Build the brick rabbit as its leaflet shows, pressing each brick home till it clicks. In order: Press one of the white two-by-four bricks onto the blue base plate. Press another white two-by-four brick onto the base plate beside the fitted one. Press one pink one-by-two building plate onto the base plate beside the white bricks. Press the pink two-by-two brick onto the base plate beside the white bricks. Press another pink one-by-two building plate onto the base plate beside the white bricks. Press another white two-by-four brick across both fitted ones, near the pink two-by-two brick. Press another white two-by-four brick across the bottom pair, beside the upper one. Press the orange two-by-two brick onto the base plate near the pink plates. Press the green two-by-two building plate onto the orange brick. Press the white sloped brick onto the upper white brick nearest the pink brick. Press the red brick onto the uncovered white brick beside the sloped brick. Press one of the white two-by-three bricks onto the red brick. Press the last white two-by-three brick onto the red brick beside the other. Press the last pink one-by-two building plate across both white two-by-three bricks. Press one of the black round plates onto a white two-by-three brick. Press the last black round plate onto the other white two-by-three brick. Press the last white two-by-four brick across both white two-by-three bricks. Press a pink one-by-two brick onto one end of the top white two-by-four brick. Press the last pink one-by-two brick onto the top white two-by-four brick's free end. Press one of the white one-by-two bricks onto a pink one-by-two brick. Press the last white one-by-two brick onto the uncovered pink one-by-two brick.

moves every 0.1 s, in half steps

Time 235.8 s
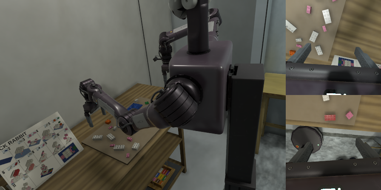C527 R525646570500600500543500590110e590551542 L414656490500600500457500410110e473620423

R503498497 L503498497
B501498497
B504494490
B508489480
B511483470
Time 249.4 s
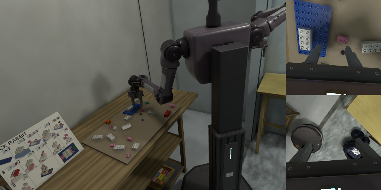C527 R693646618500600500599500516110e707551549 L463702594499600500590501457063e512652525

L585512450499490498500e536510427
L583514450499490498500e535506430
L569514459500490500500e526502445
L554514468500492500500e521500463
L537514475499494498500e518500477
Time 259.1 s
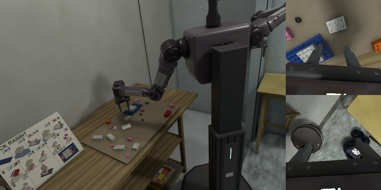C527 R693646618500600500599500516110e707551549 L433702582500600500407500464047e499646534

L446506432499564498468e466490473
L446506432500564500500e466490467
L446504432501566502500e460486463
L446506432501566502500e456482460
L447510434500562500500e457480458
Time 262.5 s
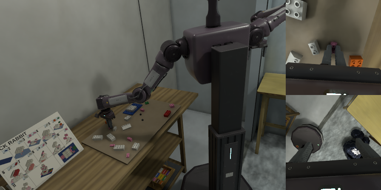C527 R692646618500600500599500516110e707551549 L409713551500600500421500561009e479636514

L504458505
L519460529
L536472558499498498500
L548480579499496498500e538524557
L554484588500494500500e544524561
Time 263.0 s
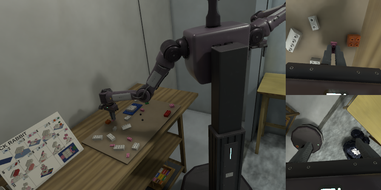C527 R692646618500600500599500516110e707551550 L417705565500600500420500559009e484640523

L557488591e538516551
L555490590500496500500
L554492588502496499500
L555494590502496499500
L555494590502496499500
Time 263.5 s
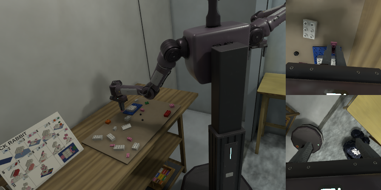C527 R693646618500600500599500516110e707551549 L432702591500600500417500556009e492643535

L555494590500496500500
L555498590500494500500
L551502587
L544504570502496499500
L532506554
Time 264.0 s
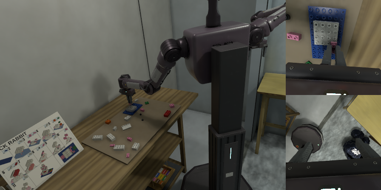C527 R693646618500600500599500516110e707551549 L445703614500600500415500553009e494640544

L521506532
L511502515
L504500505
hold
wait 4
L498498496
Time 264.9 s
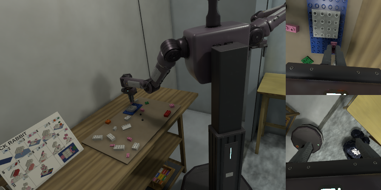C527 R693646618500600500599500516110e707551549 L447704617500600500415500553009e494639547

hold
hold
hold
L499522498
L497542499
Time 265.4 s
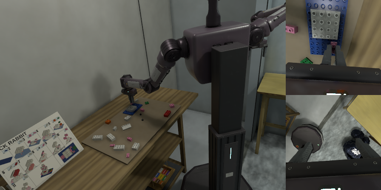C527 R693646618500600500599500516110e707551549 L447706617500600500415500553009e493639546

L496534495
L497514493
L499506494
L499502498
L499502498
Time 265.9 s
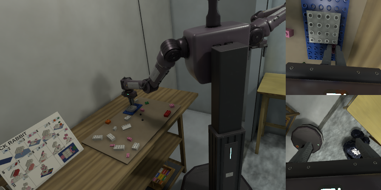C527 R693646618500600500599500516110e707551549 L446711617500600500415500553009e492638546

hold
hold
L499508498
L499516498
L499514498
L499512498500498500500
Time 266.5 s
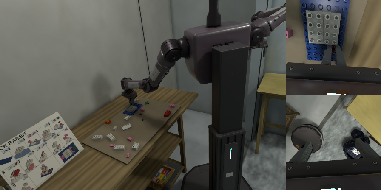C527 R693646618500600500599500516110e707551549 L446712617500600500415500553009e491637546

hold
hold
L499504498500500500511
L501500497
L501498497
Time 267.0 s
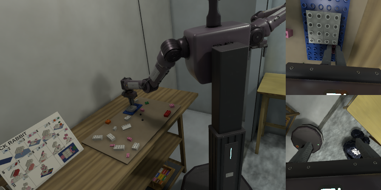C527 R693646618500600500599500516110e707551549 L446712617500600500415500552009e492638546

hold
hold
hold
hold
hold
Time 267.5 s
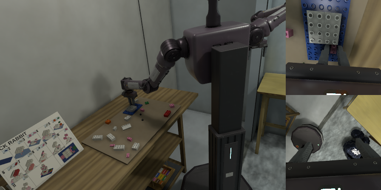C527 R693646618500600500599500516110e707551549 L447712617500600500415500552020e492638545

hold
L499478498
L505458498500502500500
L533462490500508500500
L565478480500518500522
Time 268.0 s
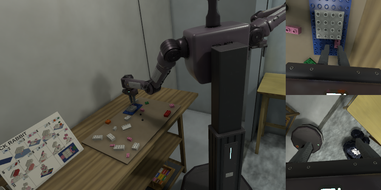C527 R692646618500600500599500516110e707551549 L451705615500600500417500556020e495640545

L587488475500524500500
L595492472500526500500
L599496472499528498500
L599500472499528498500
L599502472499528498500
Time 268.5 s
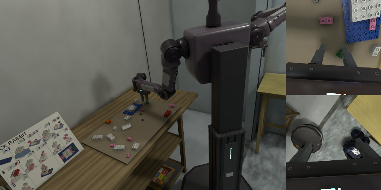C527 R693646618500600500599500516110e707551549 L478704609499600500434499575042e517650539

L596502471499528498500
L597502473500528500500e566512462
L597502473500528500500e555510452
L596502471499528498500e548506450
L597504473499528498500e539504454
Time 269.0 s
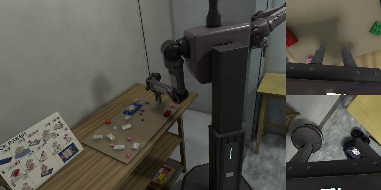C527 R693646618500600500599500516110e707551549 L505704602500600500457500590042e535653528

L595508473500528500500e525504452
L591510473500526500500e511502451
L575512476499522498500e503500462
L558512483499516498500
L535508489499510498500
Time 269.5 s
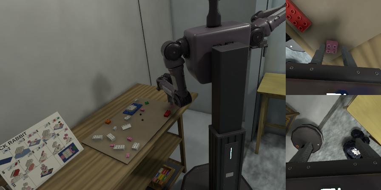C527 R693646618500600500599500516110e707551549 L526707596500600500476500597042e537653516

L516506493499506498500
L507502497
hold
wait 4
L497500499
hold
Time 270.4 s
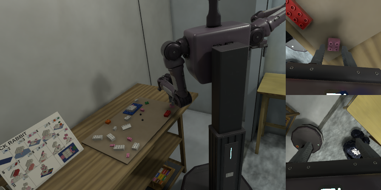C527 R693646618500600500599500516110e707551549 L527707596500600500477500597042e538653515

hold
hold
L497518499
L496534500501500502478
L495528498
L497512497
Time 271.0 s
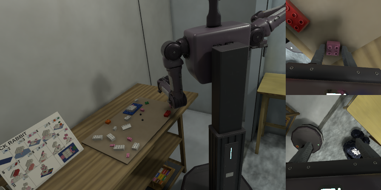C527 R693646618500600500599500516110e707551549 L527713596499600500477500597042e530654514

hold
L501500497
hold
hold
hold
hold
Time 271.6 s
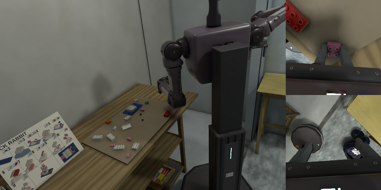C527 R693646618500600500599500516110e707551549 L527713596499600500477500597030e529654514

L499478498
L493458499502498499500
L463462496500490500500
L430474494500482500500
L406482495500476500500
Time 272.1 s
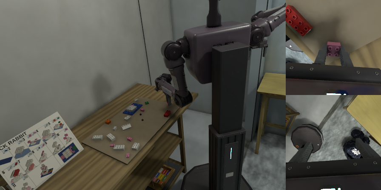C527 R693646618500600500599500516110e707551549 L519706596500600500470500595030e539653516

L395484494500474500500e498500525
L391488495500472500500e486502528
L391490495500472500500
L390492494501472502500
L391492495501472502500
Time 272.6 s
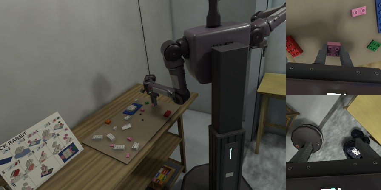C527 R693646618500600500599500516110e707551549 L490703595501600500447500585030e536653525

L390494494501472502500
L390494494500472500500
L390494494500472500500
L393496495501472502500
L393498495499472503500
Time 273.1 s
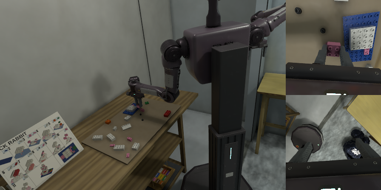C527 R693646618500600500599500516110e707551549 L460702593501600500426500567030e520652533

L395500494501474502500
L413504495501478502500
L435506496500484500500
L459504496500490500500
L479502496501494502500
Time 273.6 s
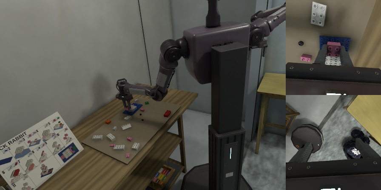C527 R692646618500600500599500516110e707551549 L439703592500600500415501553030e504648535

L493502499
hold
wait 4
L501498497
hold
L501500497
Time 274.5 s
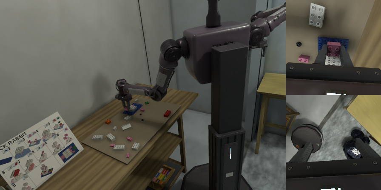C527 R693646618500600500599500516110e707551549 L439703592500600500414500552030e503648535

hold
hold
L499522498
L501542497
L501534497
L501516502
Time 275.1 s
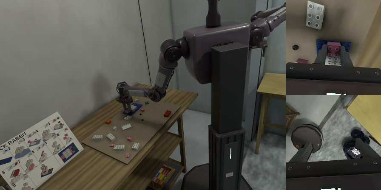C527 R693646618500600500599500516110e707551549 L439710592500600500415500552030e501648533

L501506502
L502504499
hold
hold
L501510497
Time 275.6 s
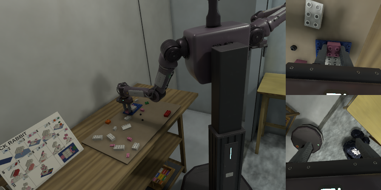C527 R693646618500600500599500516110e707551549 L439711593499600500414500552030e501647532

L501516497
L501520497
L501520497
L501520497
hold
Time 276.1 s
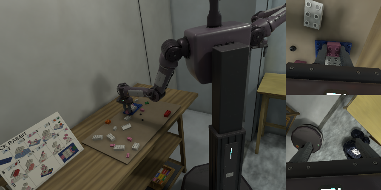C527 R693646618500600500599500516110e707551550 L439712593499600500414499552030e500647532

hold
L502510499499498498511
L502502499
L502500499502500499500
hold
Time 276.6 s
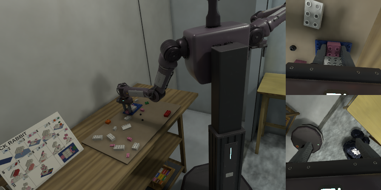C527 R692646618500600500599500516110e707551550 L439712593500600500414500552041e501647533

L501498497
hold
hold
hold
hold
L499470498
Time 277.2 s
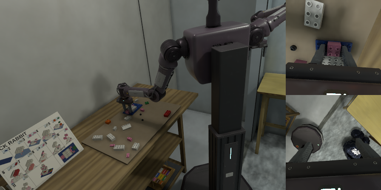C527 R693646618500600500599500516110e707551549 L439712593500600500414500551041e501647532

L497444493500502500500
L492454462500512500500
L486478428500524500474
L479490402500532500500
L475494393500536500500
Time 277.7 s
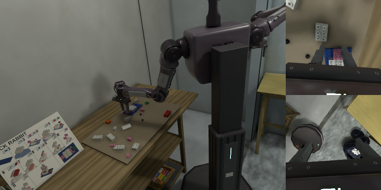C527 R693646618500600500599500516110e707551549 L436702580500600501423499564041e506649532

L476498390500538500500
L477502392497538499500
L475502393497538499500
L475502393500538500500
L477504392500536500500e498502475
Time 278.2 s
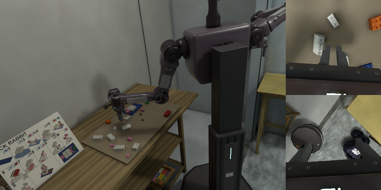C527 R693646618500600500599500516110e707551549 L430703550500600501451499587015e507650529

L476504390498536501500e497504469
L476504390498538501500e490502467
L475504393500538500500e485498465
L475506393500538500500e478496459
L478510394498536501500e477496453
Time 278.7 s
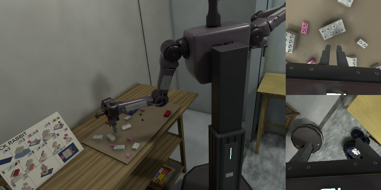C527 R693646618500600500599500516110e707551549 L423704521500600500485500599015e504650520

L480510410498530501500e479494452
L485510430500524500500
L489508450500518500500
L494508466500512500500
L497506477500508500500
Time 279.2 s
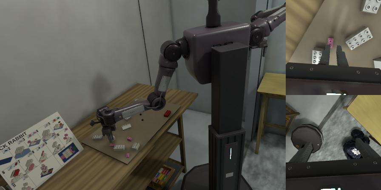C527 R693646618500600500599500516110e707551550 L420707504500600500505500600015e499648509

L498502486
hold
hold
hold
hold
L500520500501502502500
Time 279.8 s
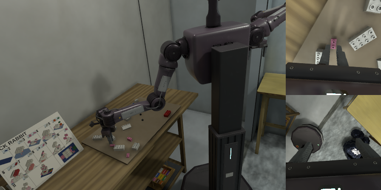C527 R693646618500600500599500516110e707551550 L419708502500600500508500600015e498648508

L498536501
L500530496500500500500
L498514496
hold
hold
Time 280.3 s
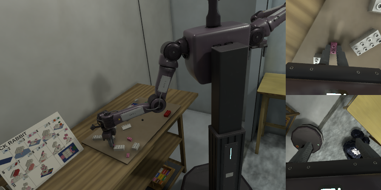C527 R692646618500600500599500516110e707551550 L419713501500600500508500600015e499647502

hold
L502500499500500500484
hold
hold
hold
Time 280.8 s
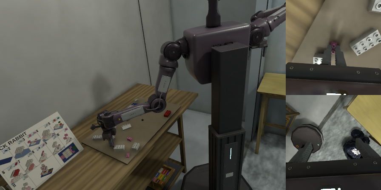C527 R693646618500600500599500516110e707551550 L419713502500600500508500600009e499647502

hold
hold
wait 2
L499478498
L502458504
L510456528500492500500e510512568
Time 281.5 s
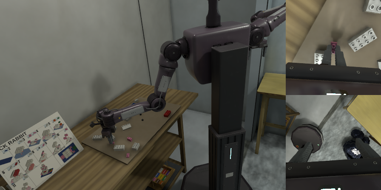C527 R692646618500600500599500516110e707551550 L419708503499600500507500600009e499648506

L522466556499482498500e528516579
L529478577499476498500
L532490588500474500500
L534496592500472500500
L534498592500472500500
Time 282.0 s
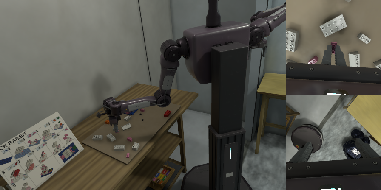C527 R693646618500600500599500516110e707551550 L428703526500600499484501599009e508651522

L535498594502472499500
L535498594502472499500
L532498593500472500500
L532498593500474500500
L534498592502474499500
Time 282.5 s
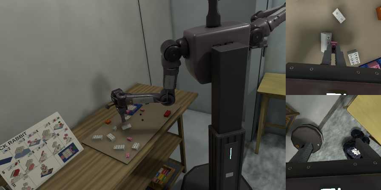C527 R693646618500600500599500516110e707551550 L437703552500600499458501591009e517653526

L534498592503472501500
L532496593503472501500
L532496593500472500500
L532498593500472500500
L532498593502472499500
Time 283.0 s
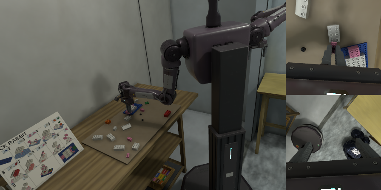C527 R693646618500600500599500516110e707551549 L446702578500600499436500576009e517652528

L534498592502472499500
L534498592502474499500
L532502593502474499500
L530504589500474500500
L526506574500478500500
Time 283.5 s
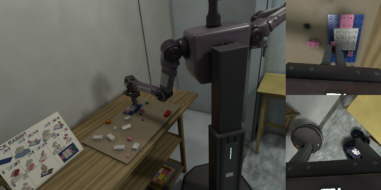C527 R693646618500600500599500516110e707551549 L455703604500600499418500558009e512650535

L520506555502482499500
L512504532502488499500
L505502515
L501500506
hold
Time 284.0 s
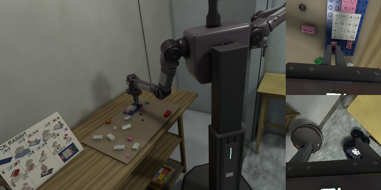C527 R693646618500600500599500516110e707551549 L457704611500600500415500552009e510648539

L499498498
hold
L499502498
L499522498
L498540496
L498534495
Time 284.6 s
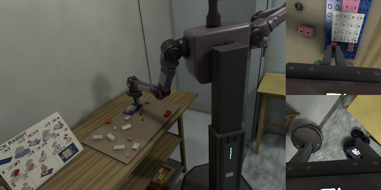C527 R693646618500600500599500516110e707551549 L457710611500600499415501552009e509648538

L497516493
L498506495
L498504496
hold
hold
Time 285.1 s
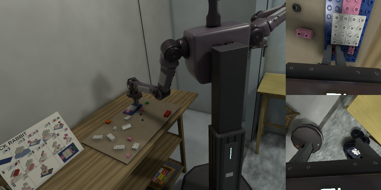C527 R693646618500600500599500516110e707551549 L457711610500600500415500552009e509648538

L499510498
L499516498
L499514498
hold
hold
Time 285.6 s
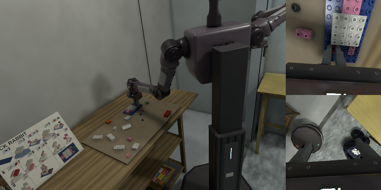C527 R693646618500600500599500516110e707551549 L457712610500600500415500552009e508648538

L499506498500500500511
L501500497
hold
hold
hold
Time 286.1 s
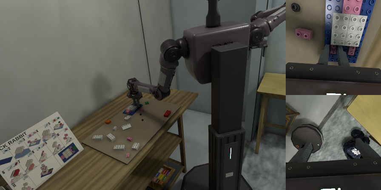C527 R693646618500600500599500516110e707551549 L457712610500600500415500552020e508649537

L499498498
hold
hold
L499498498
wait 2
L499470498
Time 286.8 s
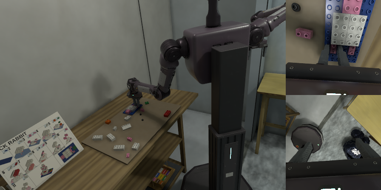C527 R693646618500600500599500516110e707551549 L457712611500600500415500552020e508648537

L497444493500502500500
L484452468500504500500
L472478436500506500540
L461490417500508500540
L455494408500510500540
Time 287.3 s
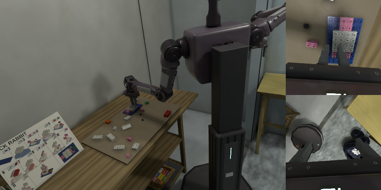C527 R693646618500600500599500516110e707551549 L452702599499600500417499556020e512650534

L454498405499510498540
L454500405499510498540
L456502406500510500531
L456502406500510500500
L456504404500510500500
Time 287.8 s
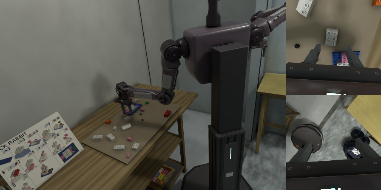C527 R693646618500600500599500516110e707551549 L440703573500600500423500564063e515652528

L454502405500510500500
L455502406498510501500
L455504406498510501500
L454504405500510500500
L456506406500510500500
